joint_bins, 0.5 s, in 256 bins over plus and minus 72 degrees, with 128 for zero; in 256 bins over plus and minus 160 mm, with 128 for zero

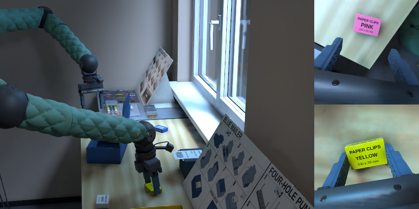R joints 77 48 -102 90 77 -59 20, 844 -311 19, 16 8 -98, 44 -90 0, 59. L joints 86 73 -111 128 74 -61 -6, 566 339 105, 7 -16 -99, -90 -44 0, 79. Torso joints 722. Base. Camera 835 -1845 798, 2 95 -30, 100 -2 0

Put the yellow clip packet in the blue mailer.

136 135 129 144 128 119 140 114 128 128 128 128 128 128 128 182 127 128 128 128
